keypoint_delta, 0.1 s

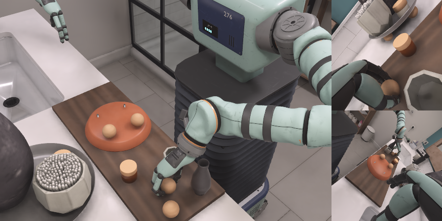R -318 499 892, 0 100 0, 55 0 -83, 81, tips 13 -10 103, 18 89 104, 3 90 105. L 9 660 458, 0 100 0, 79 0 61, 30, tips 13 -19 104, 18 -60 105, 3 -61 105. Base. Camera 696, 0 68 74, 100 0 0

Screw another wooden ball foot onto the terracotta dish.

R500500500t500500500 L499476502488500492512500509t503476493i499517496m500510497 B500500500
